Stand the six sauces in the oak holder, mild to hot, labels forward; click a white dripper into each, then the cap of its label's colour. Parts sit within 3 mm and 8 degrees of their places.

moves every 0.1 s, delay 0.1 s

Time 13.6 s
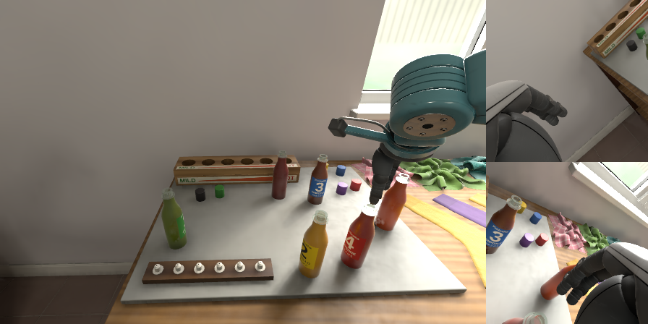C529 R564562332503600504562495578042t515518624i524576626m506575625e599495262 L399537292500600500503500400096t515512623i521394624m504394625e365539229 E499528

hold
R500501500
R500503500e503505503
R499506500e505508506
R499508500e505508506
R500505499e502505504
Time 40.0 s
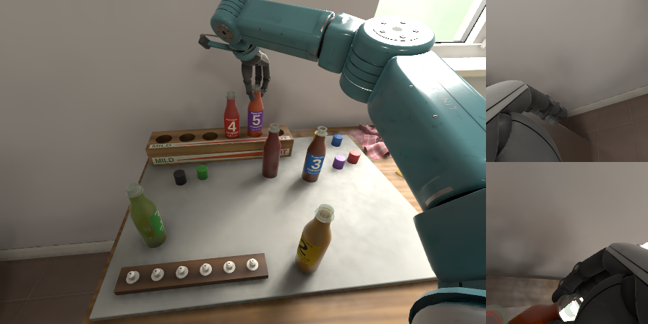C539 R508559399503600504559495580018t514530624i524562625m506564625e549522331 L379532225500600500558500419096t515512623i521394624m504394625e386535154 E464539

R500504500t502515496
R500509500
R500511500
R500508500t501512497i499495498m500494498
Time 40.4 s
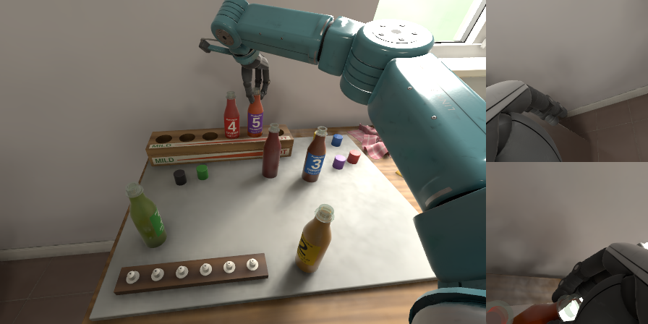C539 R508562399503600504559495580018t515530624i524562625m506564625e550522331 L379532225500600500558500419096t515512623i521394624m504394625e386535154 E464539

R500504500t500504499i500498499m500498499
Rt500499500i500501500m500501500
Rt500499500i500501500m500501500
Rt500498500i500502500m500502500
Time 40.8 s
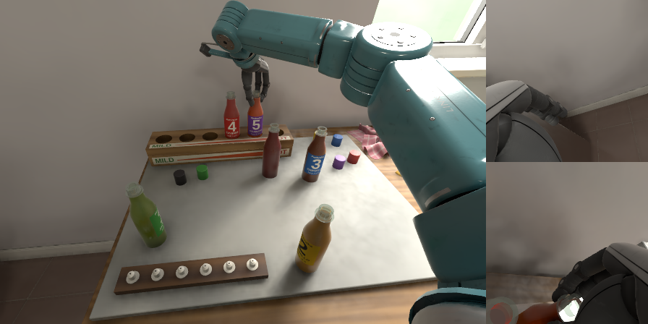C539 R508563399503600504559494580021t515528624i524563625m506565625e550523332 L379532225500600500558500419096t515512623i521394624m504394625e386535154 E464539

Rt500498500i500502500m500502500
Rt500494500i500506500m500506500
Rt500494500i499509500m500506500
Ri499508500
Ri499504500
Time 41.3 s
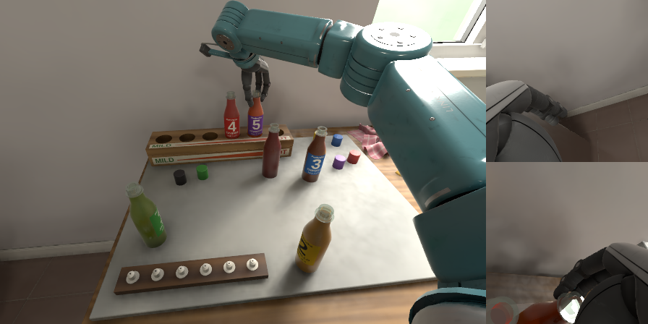C539 R508563399503600504559495580031t515524624i524569625m506570625e550523332 L379533225500600500558500419096t515512623i521394624m504394625e386535154 E464539

R500499500t501498500m500502500
R500493500t501496500i500502500m500503500
R500485500m500503500
R500475500500499500500t500497500
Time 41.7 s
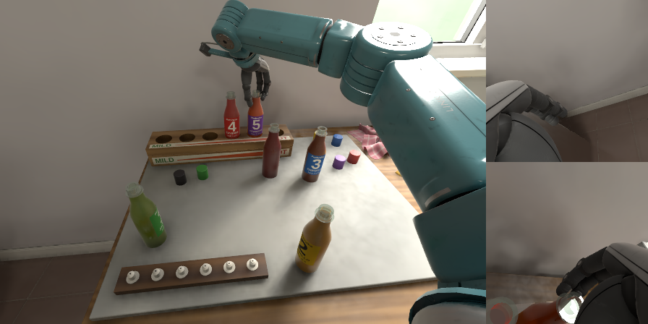C539 R508563399503600504559495580038t515521624i523574625m506574625e550523331 L379533225500600500558500419096t515512623i521394624m504394625e386535154 E464539

R503469498500496500500
R512474490500489500500
R523483481500481500500
R534493473500473500500
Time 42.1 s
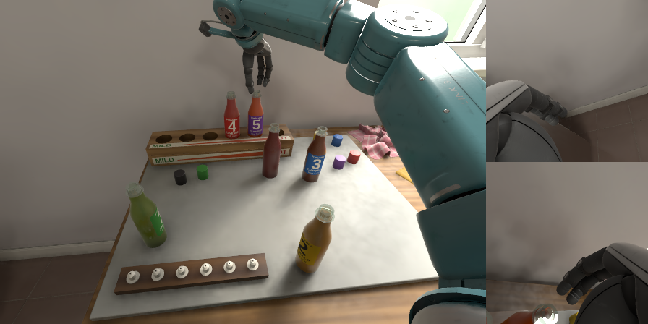C539 R510552397503600505553494585043t515518624i524575625m506576625e553518330 L379533225500600500558500419096t515512623i521394624m504394625e387535154 E464539

R540499467500467500500
R541504465499464500500
R541506465499464501500
R541508466499464500500
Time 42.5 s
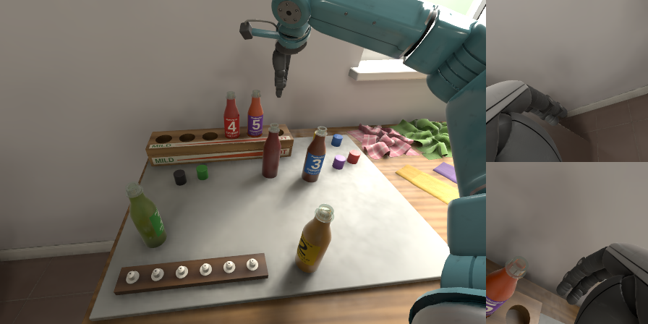C539 R525550385501600506512494599043t515518624i524575625m506576625e584523323 L378533225500600500558500419096t515512623i521394624m504394625e386535154 E464539

R540510466499465500500
R539513467499466500500
R536515470499469500500
R525516480499478500500
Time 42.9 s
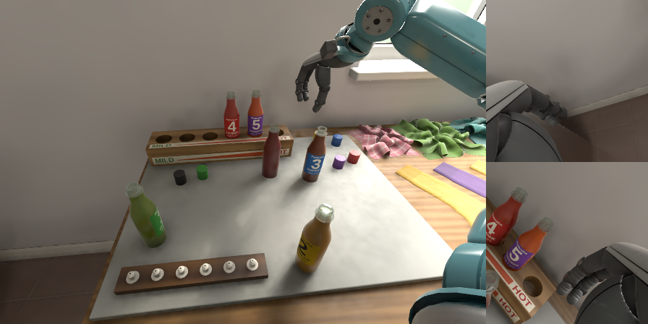C539 R540554372498600506468494595043t515518624i524575625m506576625e607538309 L378533225500600500558500419096t515512623i521394624m504394625e386535154 E464539

R513515490499486500500
R504510497
hold
R500500500500500500500
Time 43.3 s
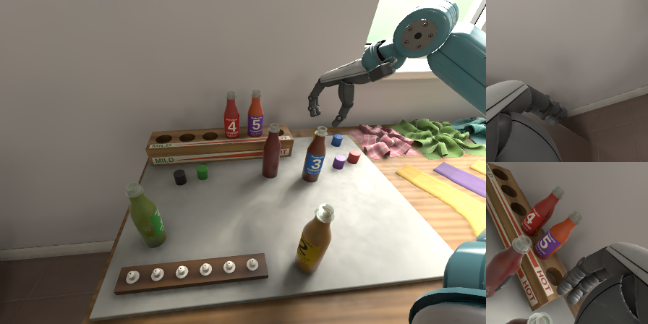C539 R549560365497600505442494581043t515518624i524575625m506576625e613547302 L378533225500600500558500419096t515512623i521394624m504394625e386535154 E464539

hold
hold
R500506500
R500514500
R500524500e506504492
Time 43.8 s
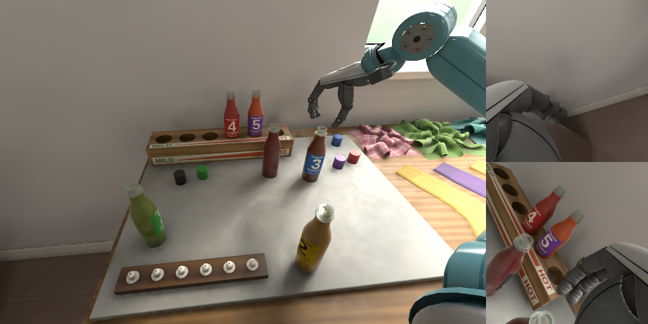C539 R549562365497600505442494581043t515518624i524575625m506576625e613547301 L379533225500600500558500419096t515512623i521394624m504394625e386535154 E464539

R501529500
R501526500
R500519500
R500510500
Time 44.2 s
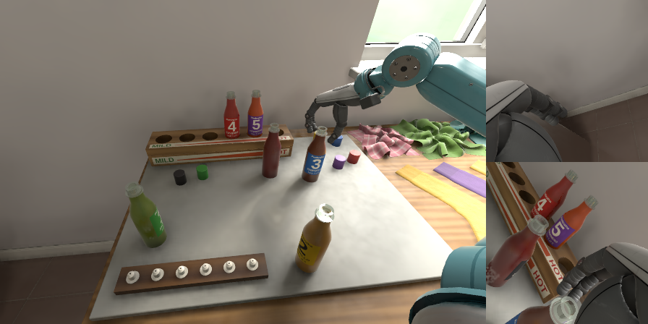C539 R549572365497600505442494581043t515518624i524575625m506576625e615549298 L379532225500600500558500419096t515512623i521394624m504394625e386535154 E464539

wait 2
Rt500503500i500498500m500497500
Rt500506500i500496500m500495500
Rm500495500
Rt500505500i500496500m500495500
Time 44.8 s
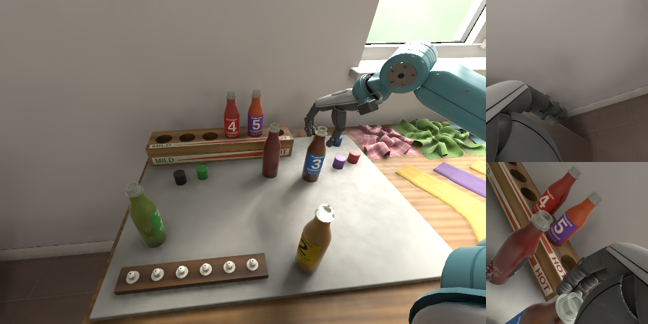C539 R549574365497600505442494581041t515519624i524575625m506574625e616550297 L379532225500600500558500419096t515512623i521394624m504394625e386535154 E464539

Rt500504500i500496500m500495500
Rt500504500i500496500m500495500
Rt500504500i500496500m500495500
Rt500504500i500496500m500495500
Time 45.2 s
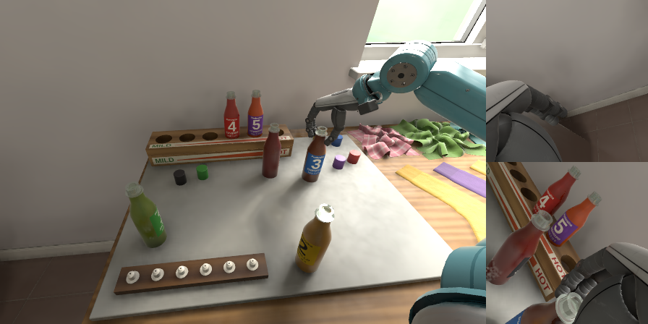C539 R549574365497600505442494581028t515525624i524569625m506567625e616550297 L379532225500600500558500419096t515512623i521394624m504394625e386535154 E464539

Rt500504500i500496500m500495500
Rt500504500i500496500m500500499
Rt500499500i500496500m500501499
Rt500501499i500501500m500498499
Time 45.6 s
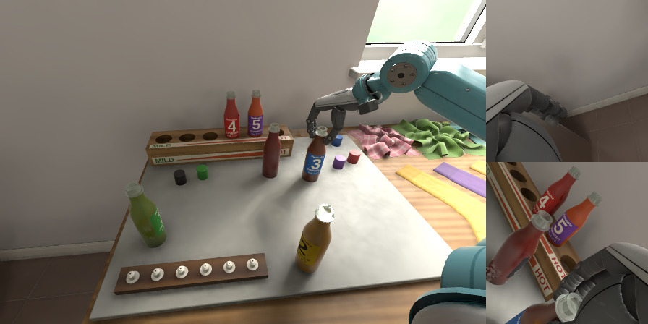C539 R549574365497600505442494581021t516528625i524565625m506564626e616550297 L379532225500600500558500419096t515512623i521394624m504394625e386535154 E464539

Rt500507498i500498499m500494499
Rt501514496i499496498m500492498
Ri499495499
Ri499495499
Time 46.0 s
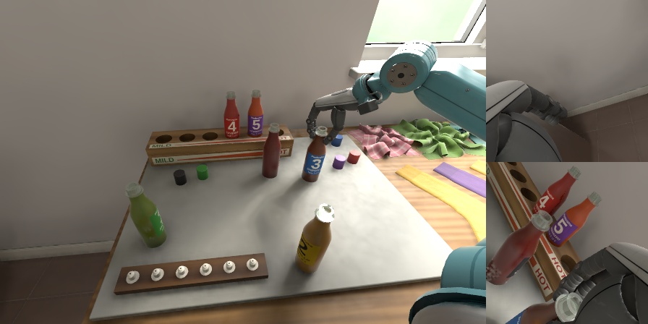C539 R549574365497600505442494581020t516529624i524564625m506563625e616550297 L379532225500600500558500419096t515512623i521394624m504394625e386535154 E464539

hold
Rm500493497
hold
Rt501513497
R499497500i499495498m499492497
R499491499
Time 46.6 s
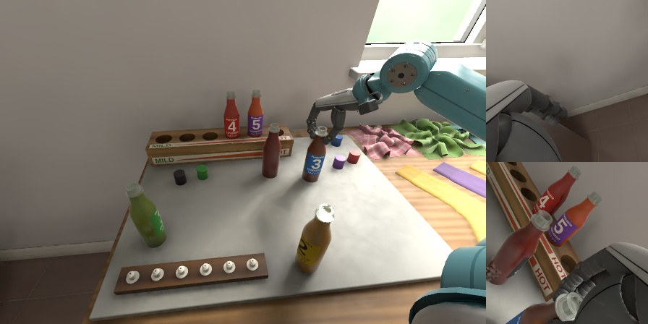C539 R549574365497600505442494581019t516530624i524564625m507563625e616550297 L379532225500600500558500419096t515512623i521394624m504394625e386535154 E464539

R494481495t501514496i499494498
R485471487t501516495m500492497
R474465481500499500500i499493499m500491497
R466464479i499493498
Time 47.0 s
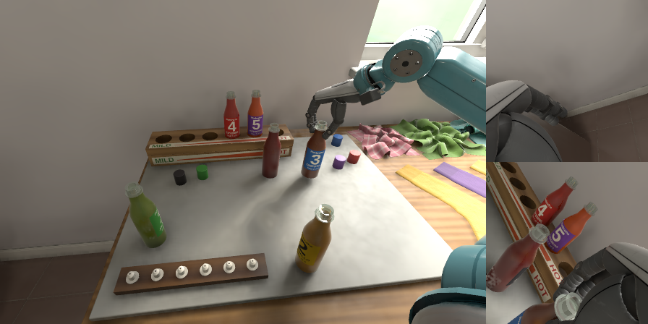C539 R547569363497600504442494581019t516530624i523564625m506563625e614548299 L379532225500600500558500419096t515512623i521394624m504394625e386535154 E464539

R459465482499499500500
R455467487500499500500
R453469494500498500500
R452470500
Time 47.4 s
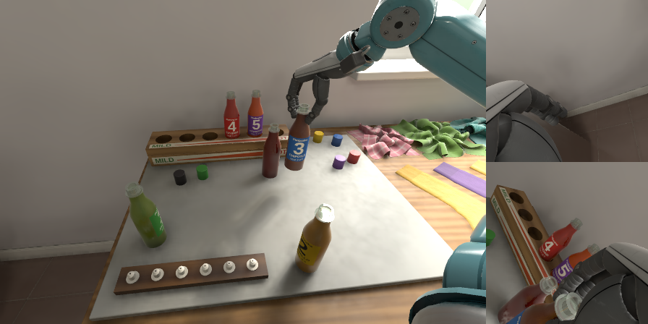C539 R530553355497600504441495580018t516530624i523564625m506563626e607537309 L379532225500600500558500419096t515512623i521394624m504394625e386535154 E464539

R451472506500498500500
R451474511500498500500e459470522
R452477517500498501500
R453480524500498501500
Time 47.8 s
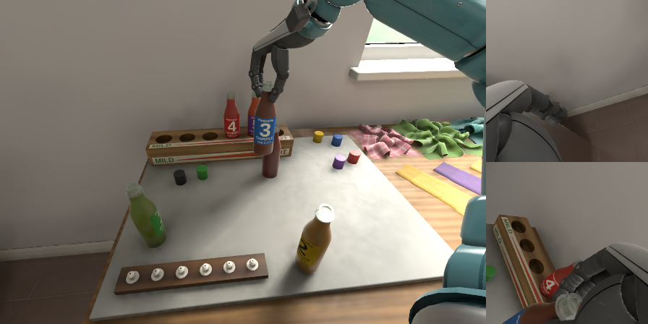C539 R510541357498600504439495579018t516530624i523564625m506563626e591522319 L379532225500600500558500419096t515512623i521394624m504394625e386535154 E464539

R455483530501497501500
R457488535501497500500
R461495539501497500500e453494511
R465501543501497500500
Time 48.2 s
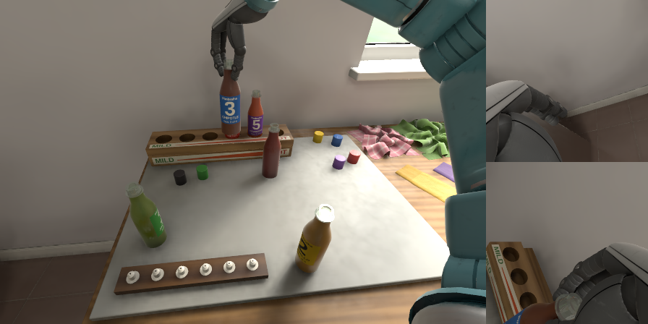C539 R490534368497600503436496576018t516530624i523564625m506563626e571513325 L379533225500600500558500419096t515512623i521394624m504394625e386535154 E464539

R470510545501497501500
R475520545501497501500
R482530539501497500500t500516495m500491495
R489538529501498500500
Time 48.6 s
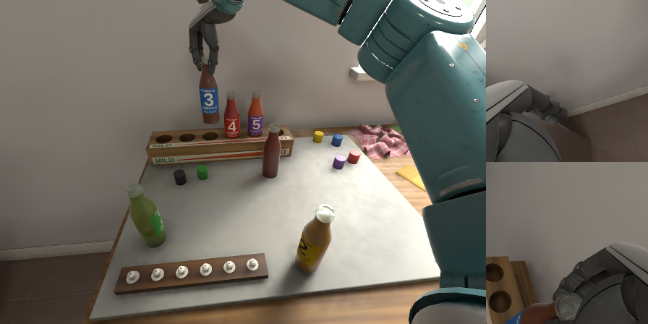C539 R477538386497600503432496573018t516530624i523564625m506563626e551515329 L379533225500600500558500419096t515512623i521394624m504394625e386535154 E464539

R495536518501498500500
R499527509
R500514503
R501505500
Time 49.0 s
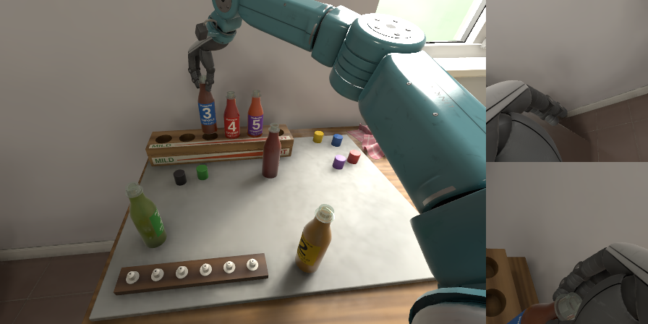C539 R473552394497600503430496571018t516530624i524563625m507563625e545521331 L379532225500600500558500419096t515512623i521394624m504394625e386535154 E464539

hold
hold
hold
hold
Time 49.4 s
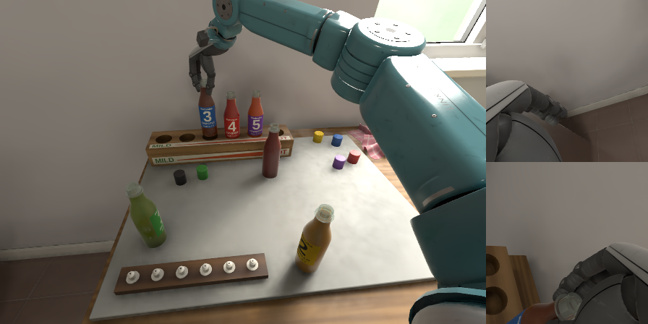C539 R473554394497600503430495571018t516530624i524563625m507563625e546522331 L379533225500600500558500419096t515512623i521394624m504394625e386535154 E464539

hold
R500501499
R500503499500499500500
R500503499
R500503499500499500500
R500504499
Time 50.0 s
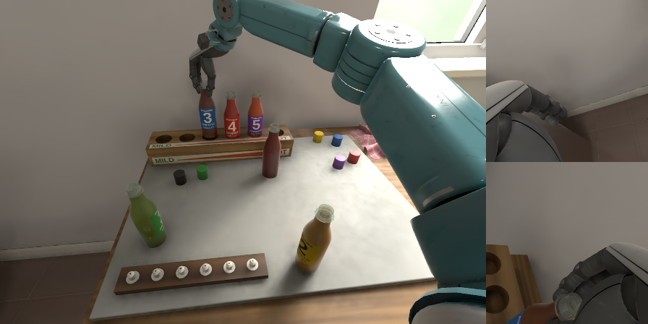C539 R473555394497600503430495571018t516530624i524563625m507563625e547523331 L379533225500600500558500419096t515512623i521394624m504394625e386535154 E464539

R500506499
R500507500
R500507500
hold
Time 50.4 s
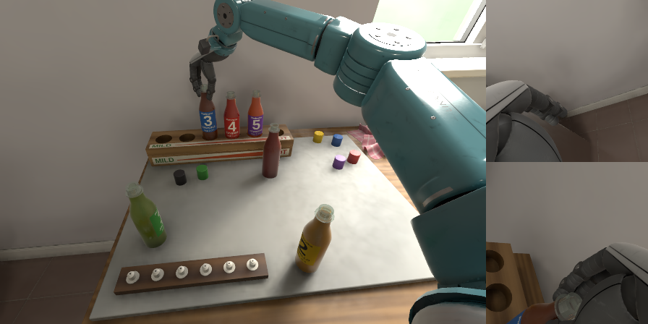C539 R473558394497600503429495570018t516530624i524563625m507563625e548524331 L379533225500600500558500419096t515512623i521394624m504394625e386535154 E464539

hold
hold
R500504500
R500510500
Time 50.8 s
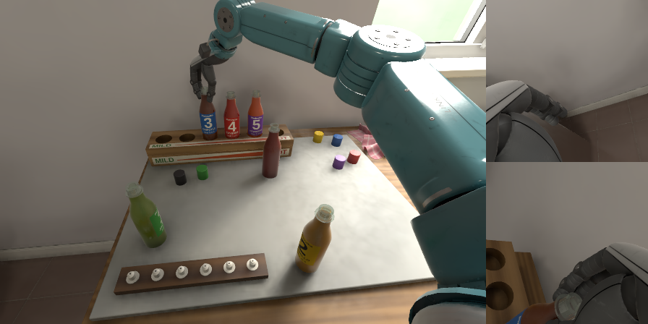C539 R473559394497600503429495570018t516530624i524563625m507563625e548524332 L379533225500600500558500419096t515512623i521394624m504394625e386535154 E464539

R500511501
R500508501t500512497i500495499m499493497
Rt500504499i500498500m500497499
Rt500499500i500501500m500501500
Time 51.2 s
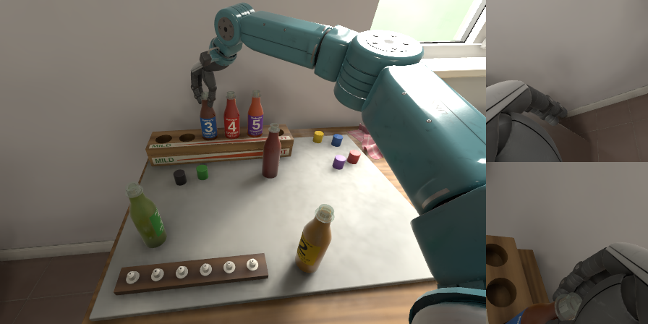C539 R473563394497600503429495570018t516530624i524563625m506563625e548526332 L379533225500600500558500419096t515512623i521394624m504394625e386535154 E464539

Rt500499500i499501500
R500501500t500498500i500502500m500502500
Rt500498500i500503500m500502500
Rt500494500i500506500m500506500
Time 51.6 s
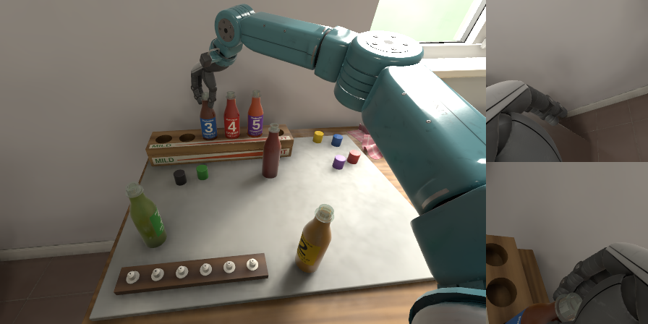C539 R473563394497600503429495570022t516528624i524565625m506565625e549526332 L379533225500600500558500419096t515512623i521394624m504394625e386535154 E464539

Rt500494500i500507500m500508500
Ri500505500
Ri500502500m500503500
R500499500t500498500i500501500m500501500
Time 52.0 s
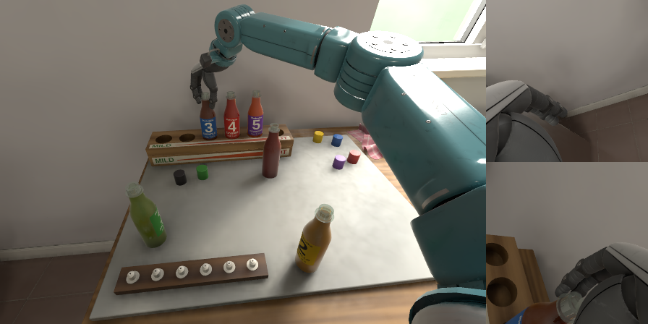C539 R473563394497600503429495570034t515523624i524571625m506571625e549526332 L378533225500600500558500419096t515512623i521394624m504394625e386535154 E464539

R500493500t500496500i500503500m500503500
R500485500
R500475499m500502500
R501470497500501500500
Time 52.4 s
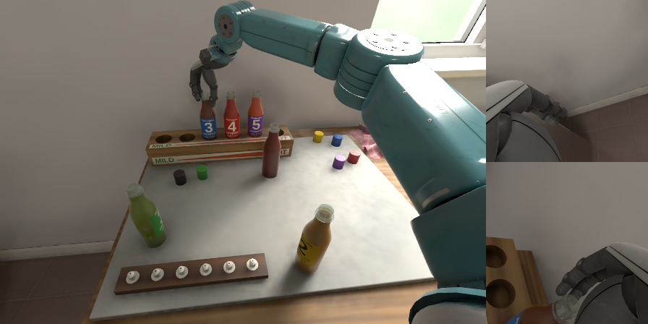C539 R473562394497600503429495570040t515520624i524574625m506575625e548525332 L378533225500600500558500419096t515512623i521394624m504394625e386535154 E464539

R504474487500506500500
R509482475500511500500
R514490461500517500500
R517495451500520500500
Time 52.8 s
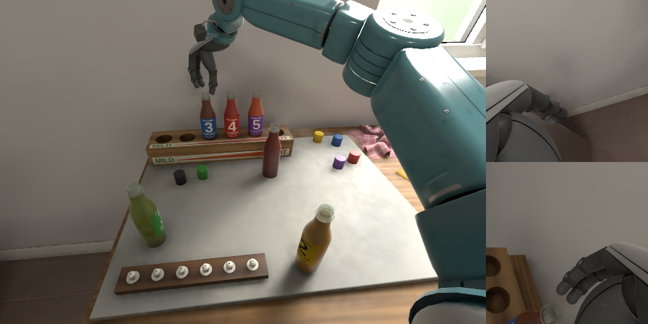C539 R475550389497600504435495576043t515518624i524575625m506576625e552518330 L379533225500600500558500419096t515512623i521394624m504394625e387535154 E464539

R518500446500522500500
R518502445500524500500
R518504446499525500500
R517504446499524500500
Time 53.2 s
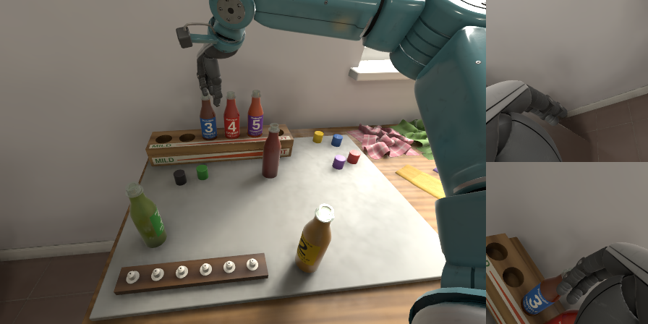C539 R482550368498600505462494592043t515518624i524575625m506576625e564511326 L378533225500600500558500419096t515512623i521394624m504394625e386535154 E464539

R517506445499524500500e499487493
R517507446499523499500e494487494
R516510450499521499500e490488495
R515512455499518499500
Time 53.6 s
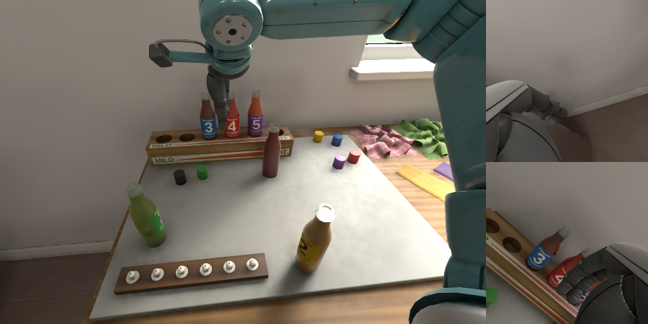C539 R489551348498600506491494599043t515518624i524575625m506576625e565505323 L379532225500600500558500419096t515512623i521394624m504394625e386535154 E464539

R510514469499514499500
R505513484499509499500
R501509494
R500504498
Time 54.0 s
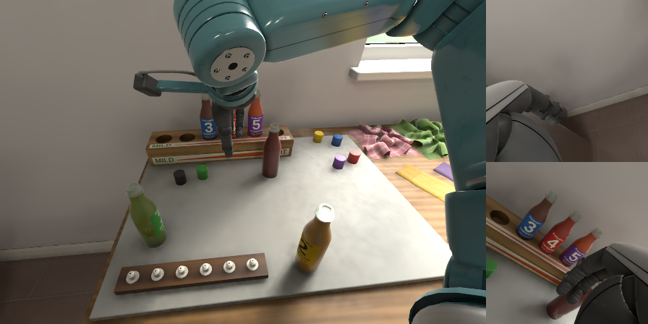C539 R494557332500600506515494599043t515518624i524575625m506576625e561502321 L379532225500600500558500419096t515512623i521394624m504394625e386535154 E464539

hold
hold
hold
B496501495
B486506482
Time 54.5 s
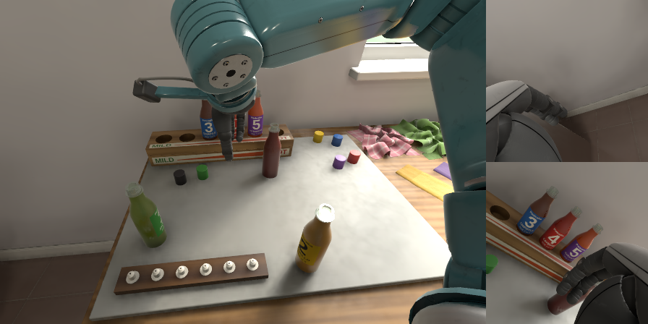C539 R495558332501600506516494599043t515518624i524575625m506576625e561502321 L379532225500600500558500419096t515512623i521394624m504394625e386535154 E464539

B473512465
B462517450
B456521441
B455521440
